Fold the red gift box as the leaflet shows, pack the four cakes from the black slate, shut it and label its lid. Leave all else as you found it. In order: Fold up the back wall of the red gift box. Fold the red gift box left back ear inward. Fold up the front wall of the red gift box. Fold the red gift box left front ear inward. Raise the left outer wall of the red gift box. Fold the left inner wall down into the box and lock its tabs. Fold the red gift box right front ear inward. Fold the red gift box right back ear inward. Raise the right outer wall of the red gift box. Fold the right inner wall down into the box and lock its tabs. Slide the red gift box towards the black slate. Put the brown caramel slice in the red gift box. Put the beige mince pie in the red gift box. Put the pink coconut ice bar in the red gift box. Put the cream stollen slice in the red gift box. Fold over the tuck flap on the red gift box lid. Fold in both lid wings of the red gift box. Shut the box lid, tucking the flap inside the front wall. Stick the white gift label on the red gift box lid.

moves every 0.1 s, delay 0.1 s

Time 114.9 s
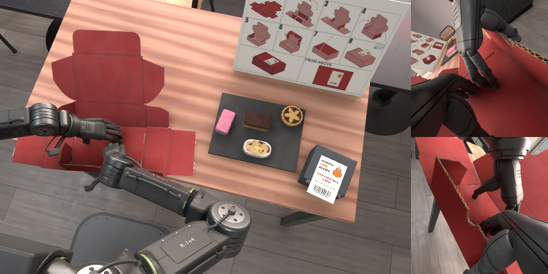C573 R432747304496599483461514591081t513493604i518588605m503590605r490590603l476587586e510690257 L420750324502600501400502494081t513508603i517411604m504410605r490410602l476412586e326691305

hold
Rm499489502
hold
hold
Lm500513503
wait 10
Rt500501500 Lt501498500
hold
hold
Lm501513502
hold
Lm501514502
hold
hold
hold
hold
Rt501500500
hold
Lm500514502
Rm498490501
hold
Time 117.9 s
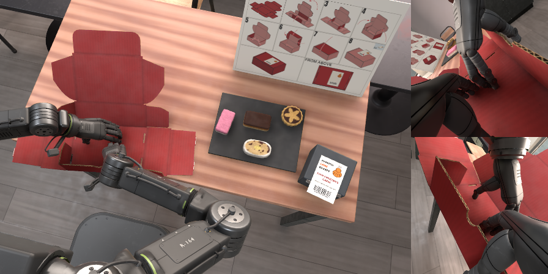C573 R432747304496598483461514591081t514493603i518588605m503590604r490590603l476587586e510690257 L420750324503600501400503494081t513508602i517411604m503410605r490410602l476412586e326691305

Rt499501500
hold
hold
Rm499489503
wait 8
Rm499489503
Lm501514501
hold
hold
Lt500499500m501514502
hold
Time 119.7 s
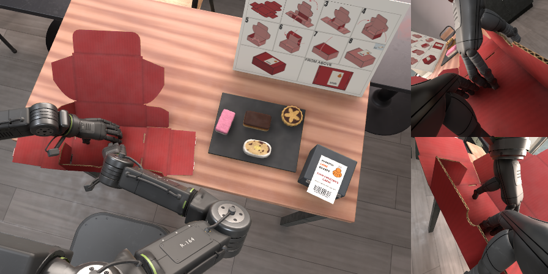C573 R432747304496599483461514591081t513494603i518588605m503590605r490590603l476587586e510690257 L420750324502600501400502494081t513508602i517411604m503410605r490410602l476412586e326691305

hold
Lm501514503
hold
Rm499489502
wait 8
L496494499m501514503
L493479498499500502500
Rm499490502 L487462495501498498500t500501501
L482450492504495491500t500503501m500497499
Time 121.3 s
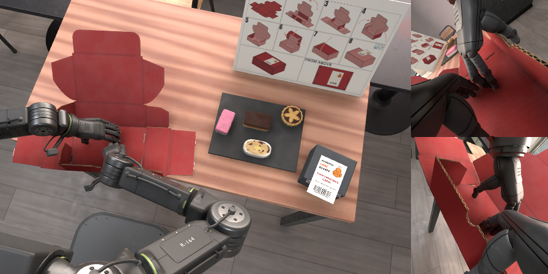C573 R432747304496598483461514591081t513493603i518588605m504589605r490590603l476587586e510690257 L419746324502600500400502494078t513507602i517411604m504422608r490410602l476412586e323689305

L475447485508490482500m499489498
L469448479511486475500m499488498
L463458472512482470500m499492498
L460470468512481468500
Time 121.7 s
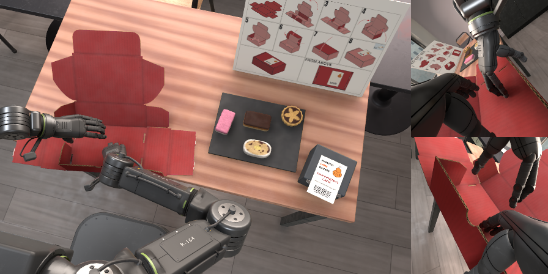C573 R432747304496598483461514591081t513493603i518588605m503589605r490590603l476587586e510690257 L411730320521597511404523483081t513511603i517411604m503413606r490410602l476412586e304685293

Rm499491502 L461485468511482471500
L464496470510483475500
Rm499491502 L466505472508484479500
L462514473508481480500
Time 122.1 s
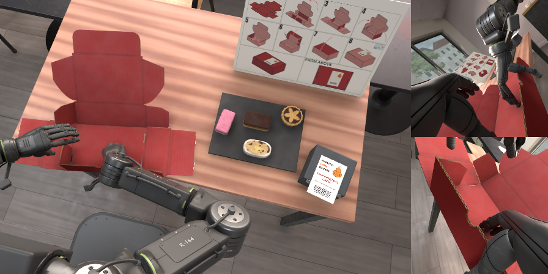C573 R432747304496598483461514591081t513493603i518588605m503589605r490590603l476587586e510690257 L400724311547583529422555469081t513510603i517411604m503411605r490410602l476412586e292687263

L456522471508477481500
L448530468508473482500
Rm499492502 L440535463507470485500
L436536459506474489500
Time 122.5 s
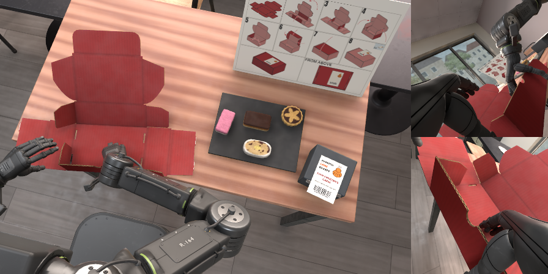C573 R432747304496598483461514591081t513493603i518588605m503589605r490590603l476587586e510690257 L386730303555568548447573458081t513510603i517411604m503410605r490410602l476412586e303691219

Rt500501501 L434535457504482494500
L443540465e519487469
L458552480501497499500
Rt500501500 L473558496500502500500
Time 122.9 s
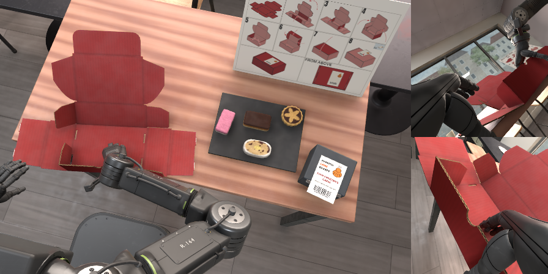C573 R432747304496598483461514591081t513493604i518588605m503590605r490590603l476587586e510690257 L366742291550561561461579452081t513510603i517411604m503410605r490410602l476412586e312686204

L483555509500505500500
L489540519501508500500
L492523526501510499500
L495506528501512499500
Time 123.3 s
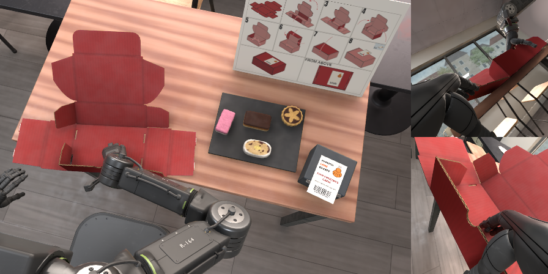C573 R432747304496598483461514591081t513493603i518588605m503589605r490590603l476587586e510690257 L360758293554560559459580456081t513510603i517411604m503410605r490410602l476412586e311696215

L497492525502512498500
L500480519502511498500
L503471513502509498500
Rm500493502 L508467510502508498500
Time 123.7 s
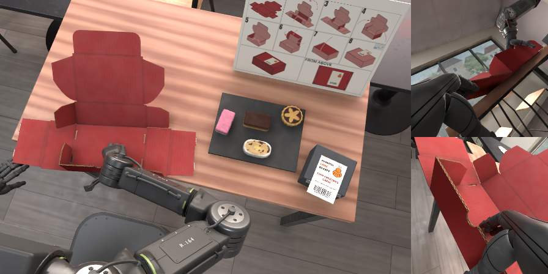C573 R432747304496598483461514591081t513493603i518588605m503589605r490590603l476587586e510690257 L359755301563557552456582463081t513510603i517411604m503411605r490410602l476412586e305696224

L512466509501506498500
L516468511501507498500
L519470514501510498500
L522473517502514497500
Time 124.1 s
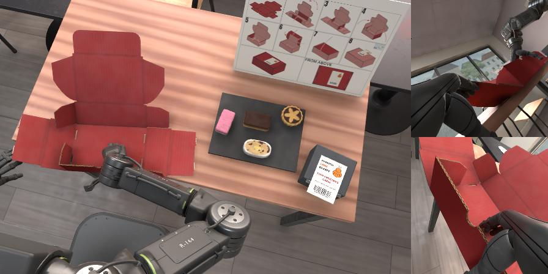C573 R432747304497598483462514591081t513493603i518588605m503589605r490590603l476587586e510690257 L363745304568556548455583468081t513510603i517411604m503411605r490410602l476412586e299692228

L523476519503516496500
L526479519503516495500
L527481519502515496500
L530485518499512495500i501499500
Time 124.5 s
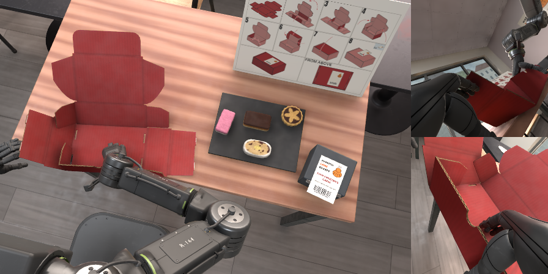C573 R432747304497598483462514591081t513493603i518588605m503589605r490590603l476587586e510690257 L371737310578551537454586478081t513510603i517412604m503411605r490410602l476412586e297693240

Rm500494503 L531487519495508494500
L530491520489501492500
Rt501501500 L529495521483493489500i500498499
L523499520478487486500
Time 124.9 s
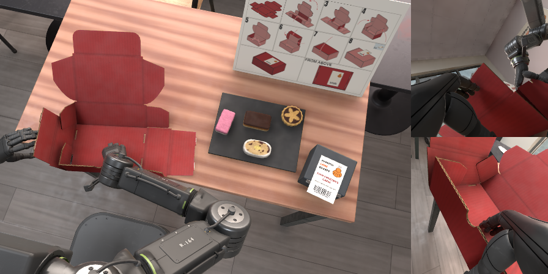C573 R432747304497599483462514591081t513493603i518588605m503589606r490590603l476587586e510690257 L381733316584547527459588476081t513510603i518411604m503411605r490410602l476412586e300698248

Rm500495502 L516501519474484484500
L507504517473482482500
L499506516472480481500
Rt499501501 L494508515471479482500
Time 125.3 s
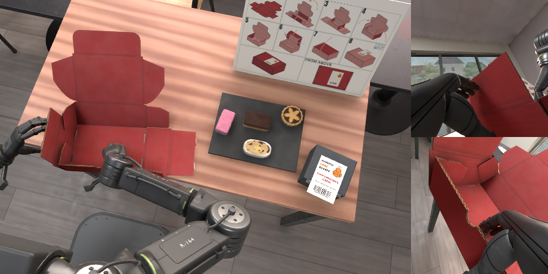C573 R432747304496599483462514591081t514494603i518588605m504589606r490590603l476587586e510690257 L386733322587539530482582445081t513510603i518410604m503411605r490410602l476412586e307704243

L493509516470480483500i500501500
Rm499496501 L493512518469482485500
Rt499501500 L494515522467484487500
L495518525466487490500i500502501
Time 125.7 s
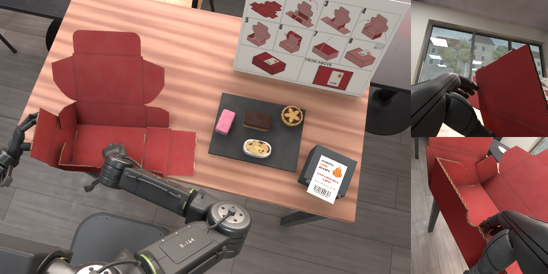C573 R432747304496599483462514591081t513493604i518588605m503590605r490590603l476587586e510690257 L384736328587534536511559420081t513510603i518411604m503411605r490410602l476412586e313707237

L497519527466490493500i500501500
L500518526469497496500
L503517523473504498500
L508513520479514500500i500500501
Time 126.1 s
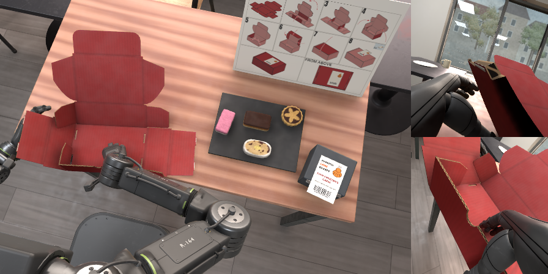C573 R432747304497598483462514591081t513493603i518588605m503589605r490590603l476587586e510690257 L384742336587539530522524405081t513511603i518412604m503411605r490410602l476412586e312707245

L512510517485522502500
L514507514491529504500i500499500
L513505511496533506500e479442604
Rm500496502 L506504508498529506500e492450583
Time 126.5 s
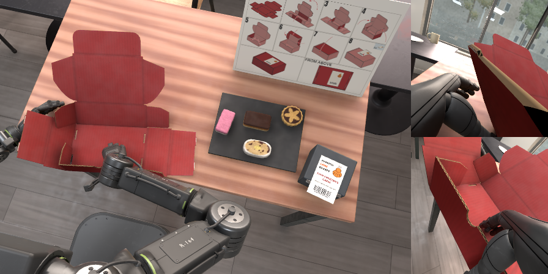C573 R432747304497598483462514591081t513493603i518588605m503589605r490590603l476587586e510690257 L390745341590543500496508400081t512512603i518412605m503411605r490410602l476412586e302694276

L500502505499519505500
Lt502498501
L499499499500504501500i500497499
Rm500497502
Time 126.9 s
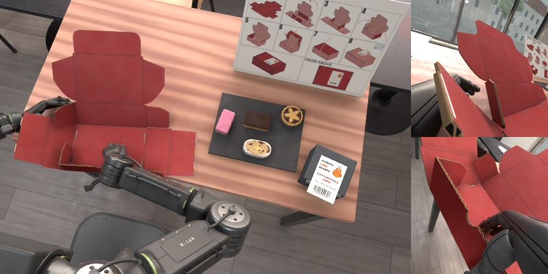C573 R432747304497598483462514591081t513493603i518588605m503589605r490590603l476587586e510690257 L390746342586547481476506403081t513510603i518414605m503411605r490410602l477412586e301686288

Lt500501500
hold
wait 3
Lt500499500
hold
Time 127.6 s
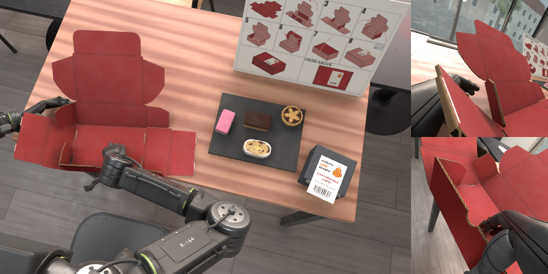C573 R432747304497598483462514591081t513493603i518588605m503589605r490590603l476587586e510690257 L390746342586547480475506403081t513511603i518411604m503411605r490410602l477412586e301686288

hold
Rm499498502
hold
hold
hold
Rm500498502
hold
hold
Lt499501499
Lt499502499
Rm500499502 Lt499503498
Lt500503498
hold
Rm500499501
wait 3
L507500502500512499500t500500501
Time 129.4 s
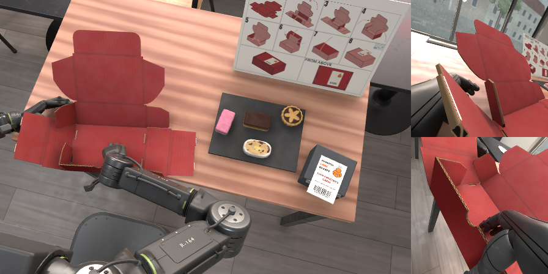C573 R432747304497598483462514591081t513493603i518588605m503589605r490590603l476587586e510690257 L390746342586547480475506403081t512514600i518411604m503411605r490410602l477412586e301686288

L512499503500522498500t501498502
Rm500499501 L511496501498523495500
L506493496496516492500t501497502
L503490489494507488500
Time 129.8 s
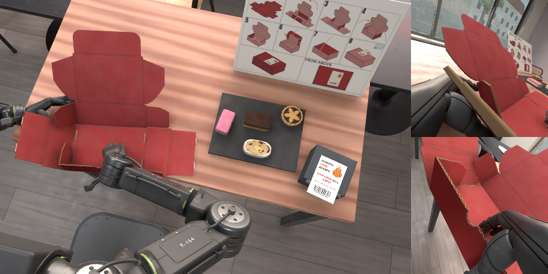C573 R432747304497598483462514591081t513493603i518588605m504589605r490590603l476587586e510690257 L393745341582542462455507411081t512512602i517411604m503411605r490410602l477412586e307682298

L502488485493501486500t501497501
L502489483492497485500
Rm500500502 L503490483490495487500t503499500i501500500
L504488485486494492500
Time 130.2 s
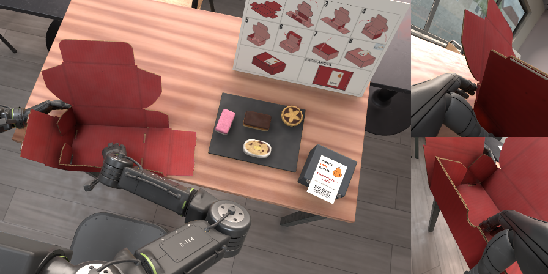C573 R432747304497598483462515591081t513493603i518588605m503589605r490590603l476587586e510690257 L393741336588525459457506410081t511509603i517411604m503411605r490410602l477412586e306685295

L504486488482496498500t504500500
L504483491479498503500t504501500i502500500
L504482494477500507500
Rm500500501 L504482495475500509500t504501500
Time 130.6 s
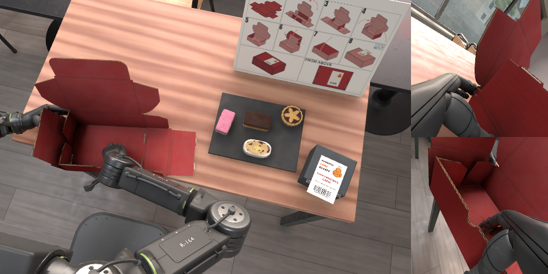C573 R432747304497598483462514591081t513493603i518588605m503589605r490590603l476587586e510690257 L395736333589516458460485410081t512510603i517411604m503411605r490410602l477412586e302680295

L504483495476500509500
L503487496483500507500
hold
Rt500501500
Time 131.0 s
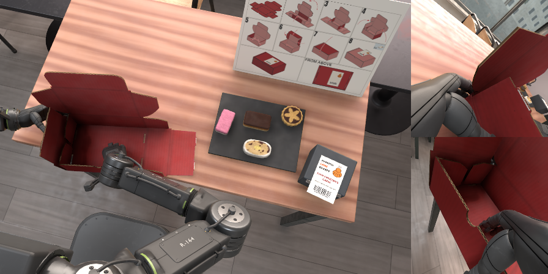C573 R432747304497598483462514591081t513493603i518588605m503589605r490590603l476587586e510690257 L395731332588514455462463415081t514511603i519412605m503409605r489408602l476412586e300672299

Lt502499501
Li499498500r500503501
Lm501502501
Rm500501501 Lt501498500
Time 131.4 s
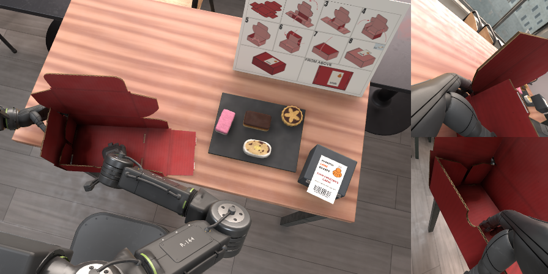C573 R432747304497598483462514591081t513494603i518588605m503589605r490590603l476587586e510690257 L395731332588514454462462415081t514511603i518412604m503409605r489408602l476412586e300671299

Lr501504501
hold
Lt500499500
Rt501500500 Lt500499500m500502501r501504501
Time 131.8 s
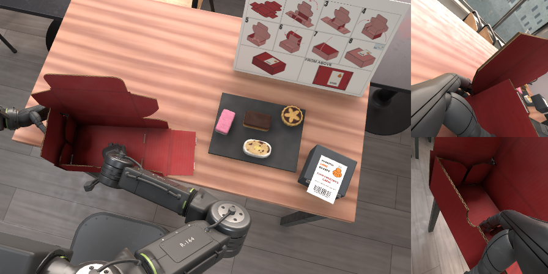C573 R432747304497598483462515591081t513494603i518588605m503590605r490590603l476587586e510690257 L395731332588514454462462415081t514510603i518411604m504410605r489409602l476412586e300671299

Lt500499500r501505501
Lt500498500m500503500
Lt500496500
Rt499500500 Lr500504502
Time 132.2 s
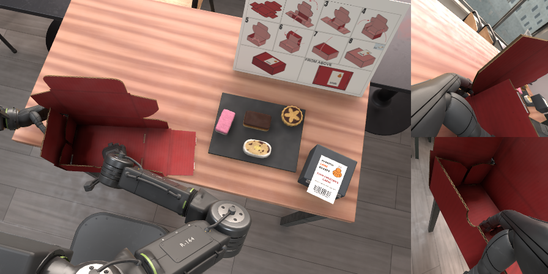C573 R432747304497598483462515591081t514493603i518588605m503590605r490590603l476587586e510690257 L395731332588514454462462415081t513509603i518411604m504411605r490410602l476412586e300671299

hold
Lm500501500
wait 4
Lm499500500
Lr501504500
hold
hold
Rm499501501 Lr500504501
hold
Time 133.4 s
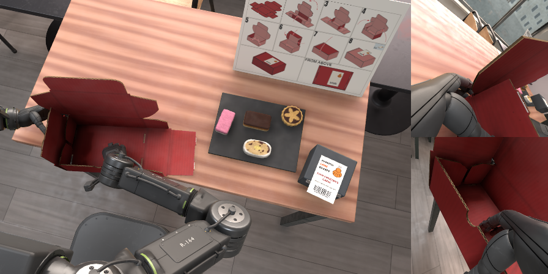C573 R432747304497598483462515591081t513493603i518588605m503590605r490590603l476587586e510690257 L395731332588514454462462415081t513507603i518411604m503411605r490410602l476412586e300671299

Lm501500500
Rt499501500
L501500499499498500500
L504498498497490501500
L508497496494480501500
Rm500502502 L510497494494474501500
L511498492497474501500
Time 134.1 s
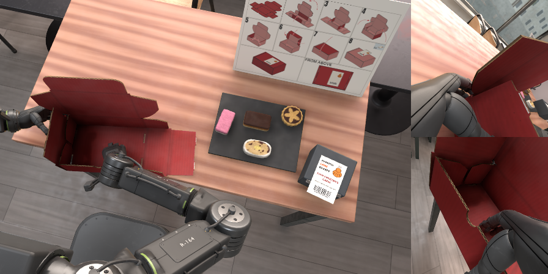C573 R432747304497598483462515591081t513494603i518588605m503589605r490590603l476587586e510690257 L397731332593513466474459412081t513507603i518411604m504411605r489410602l476412586e298676293

L509501492501476501500
L506503494504479501500r500504502
L503506496506482502500
Rm501504500 L502508496508486502500r500505502
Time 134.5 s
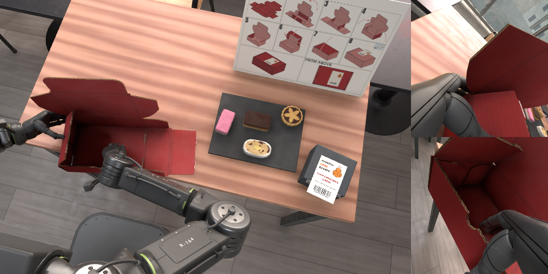C573 R432747304497599483462514591081t513494603i518588605m502588606r490590603l476587586e510690257 L400731331598514490497461408081t513507603i518411604m504411605r490409602l476412585e299694271

Rt501500500 L502509496508490503500
Rm501504500 L502510496508493504500
Rm501504500 L502510497507496506500t497499500
L502509497507498506500t495499500
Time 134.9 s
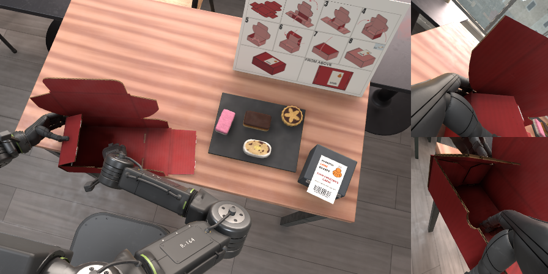C573 R432747304497598483462514591081t513494603i518588605m503589606r490590603l476587586e510690257 L400733330598518502507469405081t518507603i518410604m504411605r491411603l476412586e304702260

Rm501504500 Lt493499500r498502500
Rm501505500 Lt491499500
Lt490500500r498501500
Lt490500500r498501500
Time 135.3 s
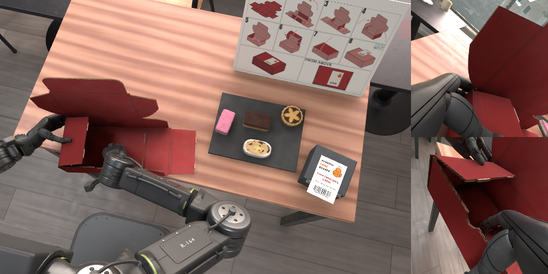C573 R432747304497598483462515591081t514494603i518588605m504589605r490590603l476587586e510690257 L401734329598522504509475404081t518506603i518410604m504411605r490411602l476412586e306703258

L500503500500500501500t490499499
Lt491499499
Lt491499499r499501500
L500502499
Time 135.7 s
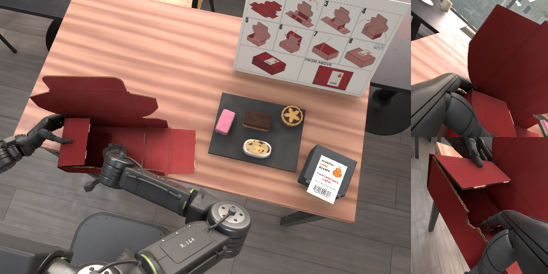C573 R432747304497598483462515591081t514494603i518588605m504589605r490590603l476587586e510690257 L401735329597522504510475404081t513506603i518410604m504411605r489411602l476412586e306703258

Li500501501r499500501
Rt499500500 Lr500500501
Lt495500500
Li500503501
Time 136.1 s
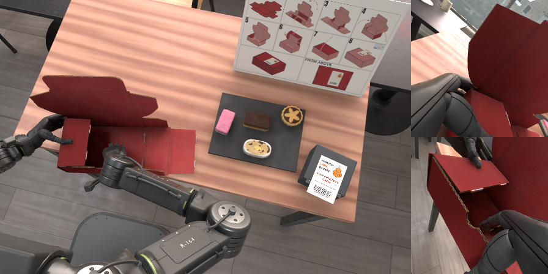C573 R432747304497598483462515591081t513494603i518588605m504589605r490590603l476587586e510690257 L401735329597522504510475404081t512505603i518409604m504411605r489410603l476412586e306703258

hold
Rm500505500 Lt496500499
Li499503500
Lr500500499
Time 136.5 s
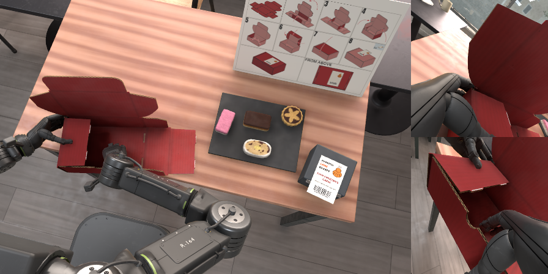C573 R432747304497598483462515591081t513493603i518588605m504589605r490590603l476587586e510690257 L401735329597522504510475404081t512505603i518411604m504411605r489410603l476412586e306703258

Lt496500500r501500499
Rm500505501 Li500505502
Lt496501500i500506502
Li500508503
Rt501500500m500506500 Lt497501500
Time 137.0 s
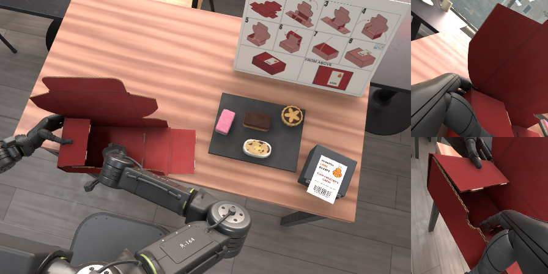C573 R432747304497598483462515591081t513493603i518588605m504589605r490590603l476587586e510690257 L401735329597522504510475404080t513505603i518415605m504411605r490410602l476412586e306703258

Li499506502
Li499505501
hold
Li500504500
